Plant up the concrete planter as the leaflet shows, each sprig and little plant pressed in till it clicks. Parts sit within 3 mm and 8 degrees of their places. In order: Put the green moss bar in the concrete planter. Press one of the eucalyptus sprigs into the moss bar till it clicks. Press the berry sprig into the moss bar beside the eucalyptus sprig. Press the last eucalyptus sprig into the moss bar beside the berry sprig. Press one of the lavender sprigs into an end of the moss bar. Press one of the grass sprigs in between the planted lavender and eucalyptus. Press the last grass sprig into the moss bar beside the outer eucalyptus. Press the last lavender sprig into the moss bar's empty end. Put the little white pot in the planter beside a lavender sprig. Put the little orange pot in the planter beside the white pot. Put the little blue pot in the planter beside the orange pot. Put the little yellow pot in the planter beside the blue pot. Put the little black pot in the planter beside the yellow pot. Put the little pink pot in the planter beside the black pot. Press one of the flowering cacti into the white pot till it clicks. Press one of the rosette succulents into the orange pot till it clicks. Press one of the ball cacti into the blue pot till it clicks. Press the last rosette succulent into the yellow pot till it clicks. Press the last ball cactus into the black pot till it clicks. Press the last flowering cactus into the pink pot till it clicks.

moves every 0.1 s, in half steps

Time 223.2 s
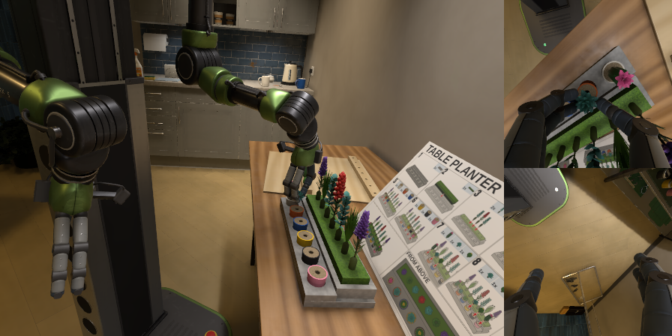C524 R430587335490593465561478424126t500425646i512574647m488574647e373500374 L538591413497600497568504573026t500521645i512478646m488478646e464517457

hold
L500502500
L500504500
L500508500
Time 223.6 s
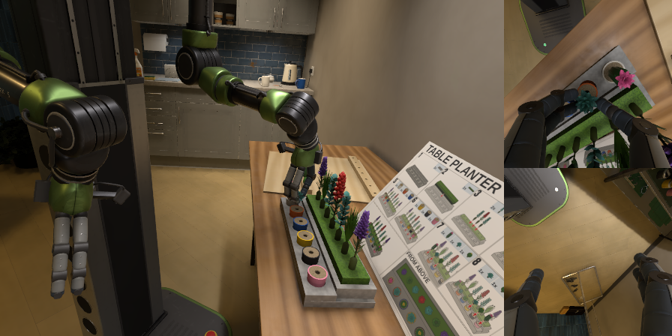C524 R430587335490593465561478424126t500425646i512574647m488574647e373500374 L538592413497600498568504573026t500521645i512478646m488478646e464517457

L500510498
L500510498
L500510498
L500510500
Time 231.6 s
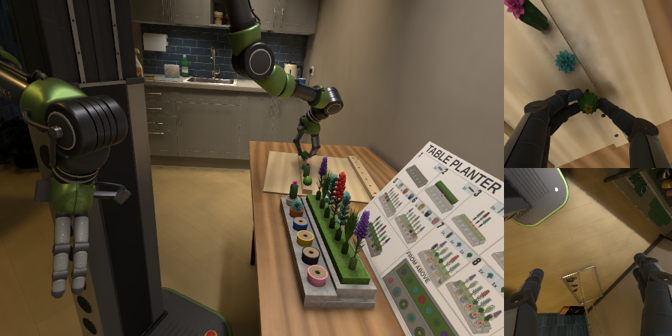C524 R430587335490593465561478424126t500425646i512574647m488574647e373500374 L561598512500600500427500569021t500521645i512483647m488483647e502512465

Lt500483493i500512495
Lt500484494m500514495
hold
Lt500485495
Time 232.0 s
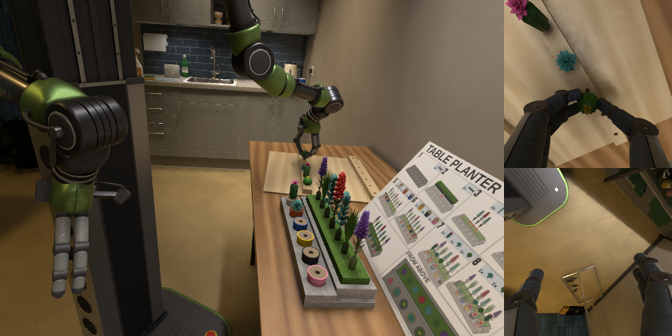C524 R430587335490593465561478424126t500425646i512574647m488574647e373500374 L562597512500600500427500569020t500520644i512483646m488483647e502512465

L498498498
L496496496
L488488480500504500500
L478478460498510500500
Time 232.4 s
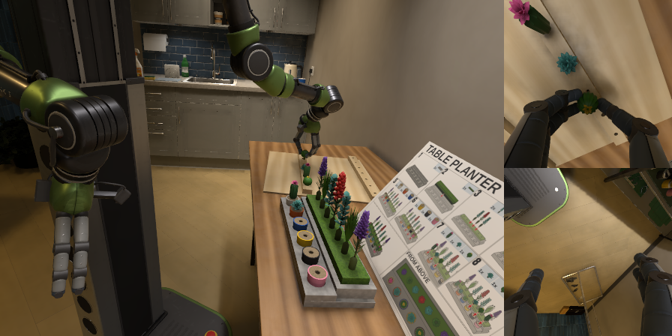C524 R430587335490593465561478424126t500425646i512574647m488574647e373500374 L561596511500600500428500569020t500520645i512483646m488483647e501512464

L462464434498518500500
L450450412498524500500
L442442396498528500500t500484494i500513495m500515494
L438436388498532500500t500481493i500515494m500517493
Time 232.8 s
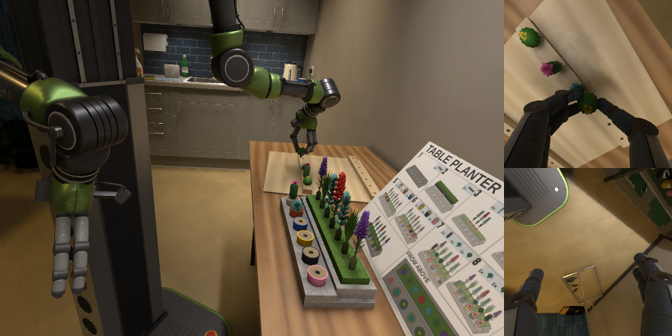C524 R430587335490593465561478424126t500425646i512574647m488574647e373500374 L555590499500600499436500577020t500520645i512483646m488483647e487516456

L436436386498536500500t500479491i500517493m500519492
L436436384496538500500t500478491
L438440384496542500500i500517493m500519492
L442444386496546500500
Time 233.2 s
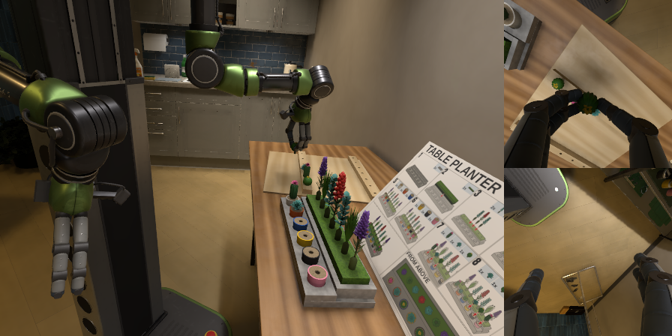C524 R430587335490593465561478424126t500425646i512574647m488574647e373500374 L545580481500600498453501588019t500520644i512484646m488484646e469518450

L450452390496548500500
L456460394496548500500
L466468400496548500500
L472476404496550500500
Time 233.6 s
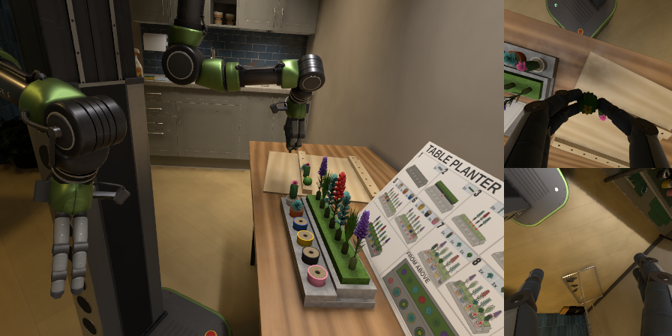C524 R430587335490593465561478424126t500425646i512574647m488574647e373500374 L537572461499600497482502598019t500520644i512484646m488484646e456516451

L478482408496550500500
L482488410498550500500
L486492412498550500500
L490496412498550500500
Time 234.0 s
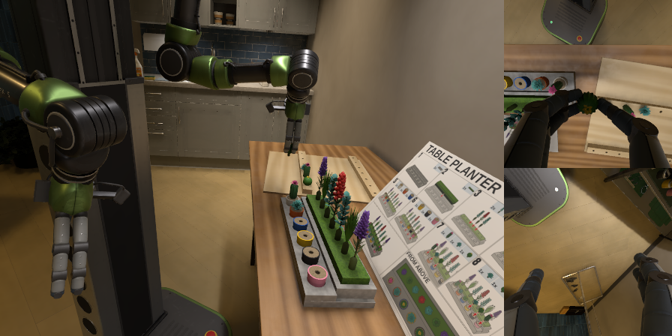C524 R430587335490593465561478424126t500425646i512574647m488574647e373500374 L534570447498600497510503599019t500520644i512484646m488484646e451515456

L494500412498550500500
L498506410498548500500
L502510408498548500500
L506516406498548500500
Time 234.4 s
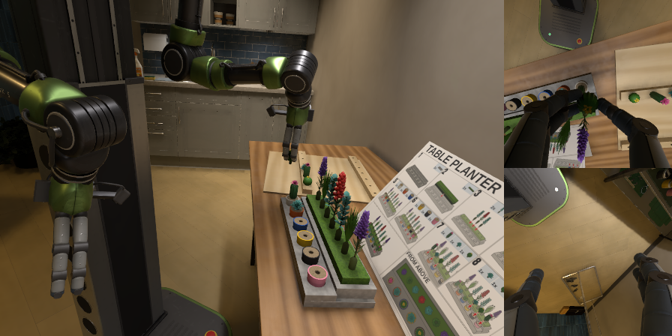C524 R430587335491593465561478424126t500425646i512574647m488574647e373500374 L534571432498600498536503593019t500520644i512484646m488484646e454516460

L510522402498550500500
L512528396498550502500
L516536390498550500500
L516546386498548500500t500479492m500520491
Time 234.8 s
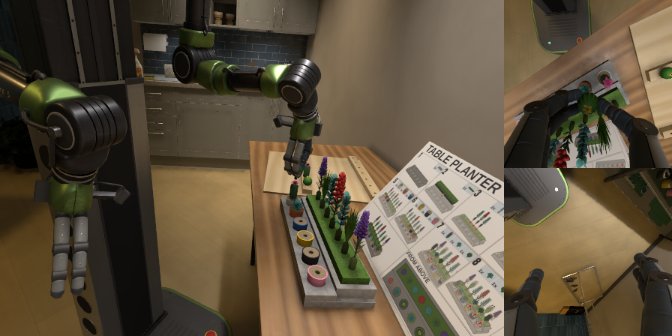C524 R430587335491593465561478424126t500425646i512574647m488574647e373500374 L536576415496600499561503579019t500520644i512484646m488484646e461517459

L516560388498544500500
L514570396498538500500
L510570424498528500500
L506562452498518500500
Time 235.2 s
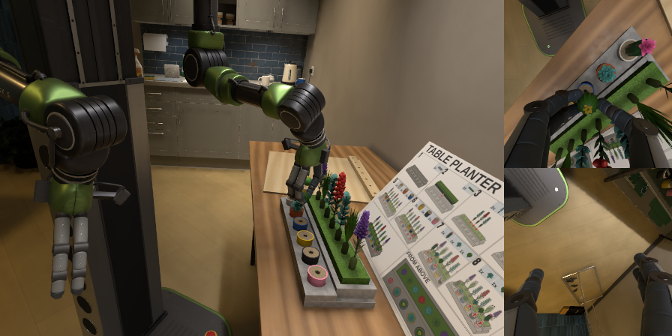C524 R430587335490593465561478424126t500425646i512574647m488574647e373500374 L538587399496600499576503565019t500520645i512484646m488484646e470518453

L502542478
L500522492
Lt500481493i500515494m500518492
Lt500486495i500512496m500515494
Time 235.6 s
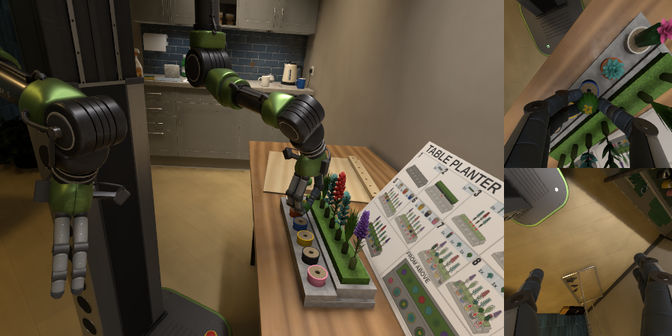C524 R430587335490593465561478424126t500425646i512574647m488574647e373500374 L538591398496600499577504563019t500520645i512484646m488484646e472518451

hold
hold
L500502502t500485495
L500506502
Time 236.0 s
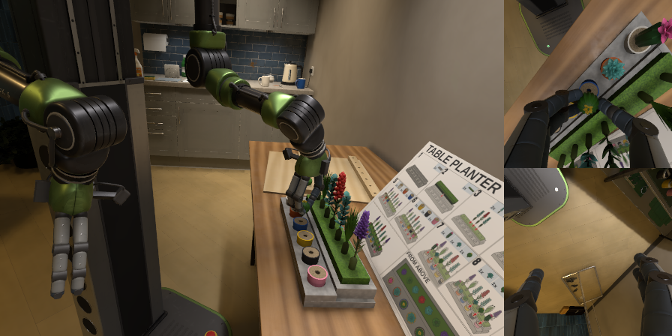C524 R430587335490593465561478424126t500425646i512574647m488574647e373500374 L539591398496600499577504563020t500521645i512484646m488484646e471518451

L500510502502500498500
L500512500
L500512500
L500512500502500498500
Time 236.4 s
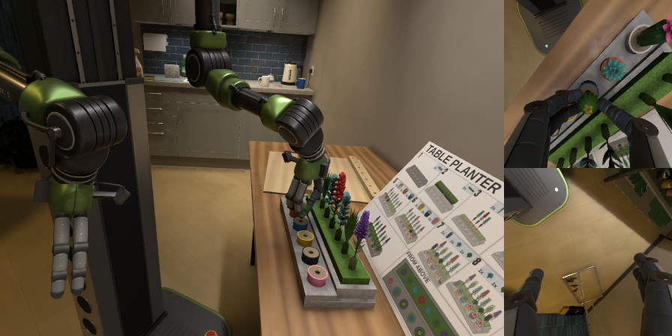C524 R430587335490593465561478424126t500425646i512574647m488574647e373500374 L539593398497600500577503563020t500521645i512484646m488484646e472518450

L498514500
L498514500
L498514500
L500514502
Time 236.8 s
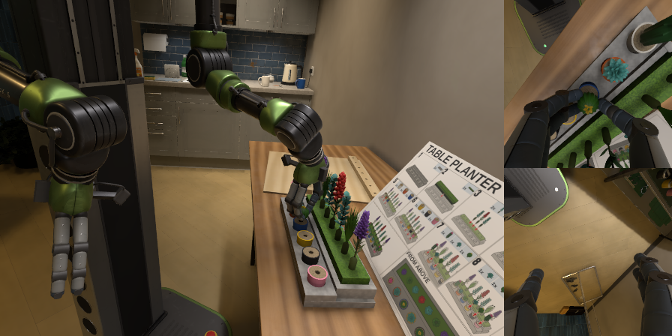C524 R430587335490593465561478424126t500425646i512574647m488574647e373500374 L539596398497600500577502563020t500521645i512484646m488484646e472518450

L500514502
L500514502
L498516500
L498516500
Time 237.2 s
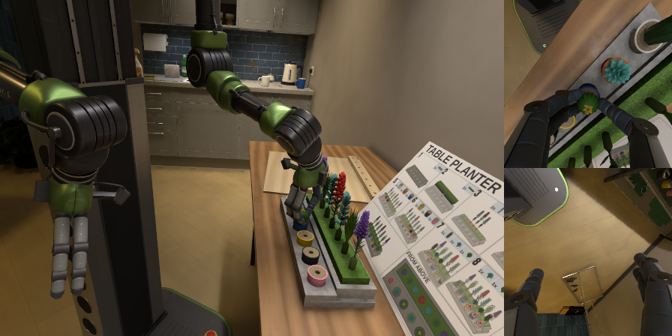C524 R430587335490593465561478424126t500425646i512574647m488574647e373500374 L539598398497600500577502563020t500521645i512484646m488484646e473518449

L498516500
L500518502t500483494i500513495m500516493
L500522502t500481493i500515495m500518493
L500526502t500478492i500516494m500519492
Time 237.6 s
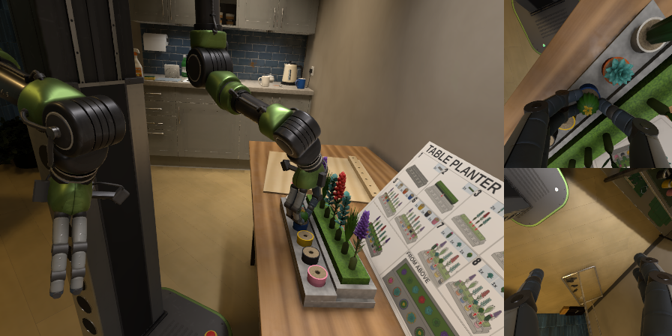C524 R430587335491593465561478424126t500425646i512574647m488574647e373500374 L539599398498600500577502563019t500520644i512484646m488485645e473518449

L502500500t500478491m500517494
L500498502
Li500516494
hold
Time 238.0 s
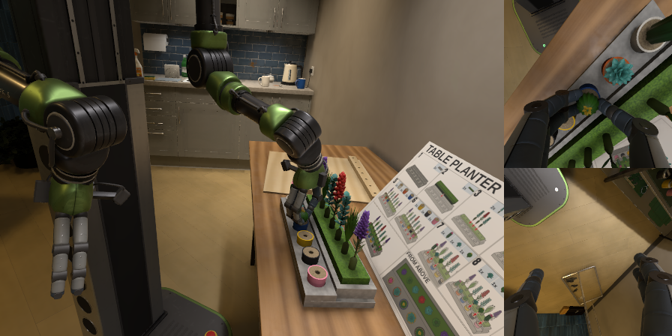C524 R430587335490593465561478424126t500425646i512574647m488574647e373501374 L539599398497600500577502563018t500520644i512484646m488484646e473518449

hold
hold
Lt500485494i500512495m500513495
L500498500t500495499i500504499m500504499
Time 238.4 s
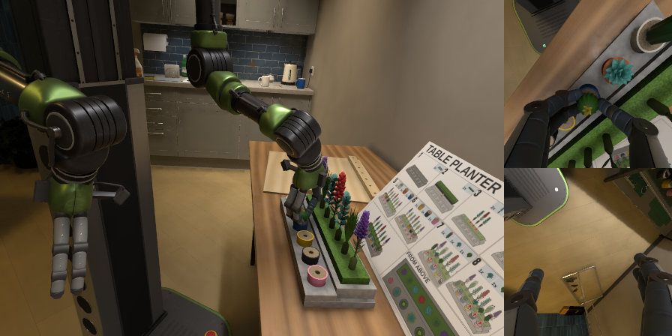C524 R430587335491593465561478424126t500425646i512574647m488574647e373500374 L539599398497600500577502563019t500520644i512484646m488484646e473518449

Lt500501500i500499500m500499500
Lt500502500i500498500m500498500
Lt500503500i500497500m500497500
Lt500504500i500495500m500495500
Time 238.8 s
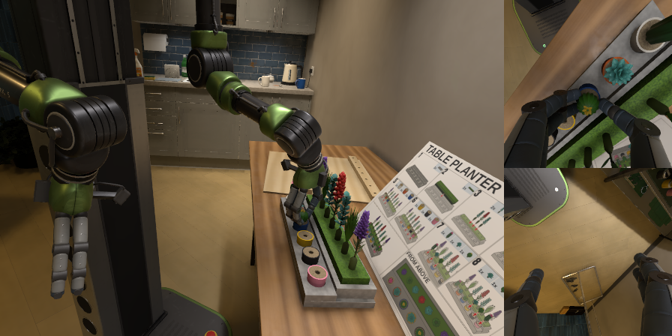C524 R430587335490593465561478424126t500425646i512574647m488574647e373500374 L539599398497600500577502563025t500523645i512481646m488481646e473518449

Lt500514500i500484500m500484500
Lt500514500i500483500m500483500
hold
Lm500493500
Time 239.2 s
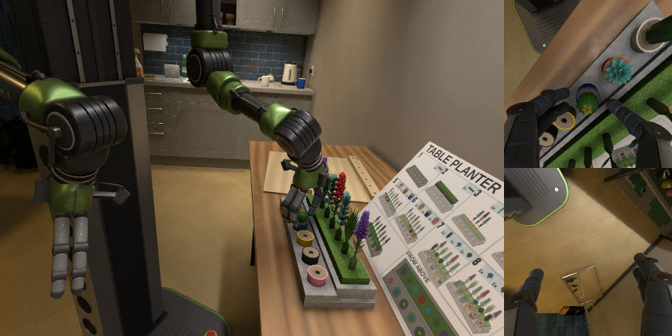C524 R430587335490593465561478424126t500425646i512574647m488574647e373500374 L539598398497600500577502563053t500536645i512466646m488466646e473518449

hold
hold
hold
L498498502
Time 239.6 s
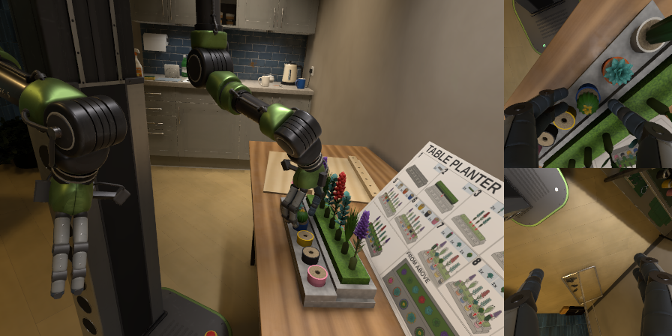C524 R430587335490593465561478424126t500425646i512574647m488574647e373500374 L539598398497600500577502563057t500538645i512463646m488464646e473518449

L498496502
L498484502
L500472502
L498454508500498500500
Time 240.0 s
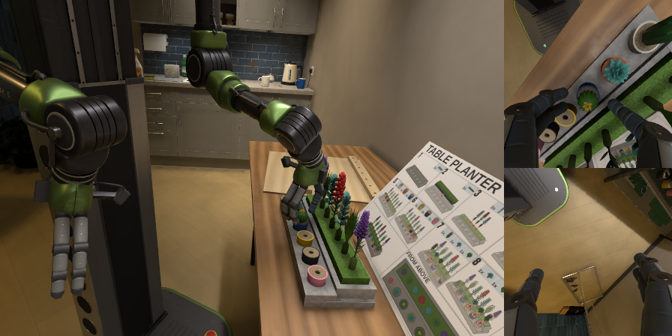C524 R430587335490593465561478424126t500425646i512574647m488574647e373500374 L539596398497600500577502563057t500538645i512463646m488463646e472518450

L496442520500494498500
L490428548500482498500
L486422576500472498500
L480428600502462500500
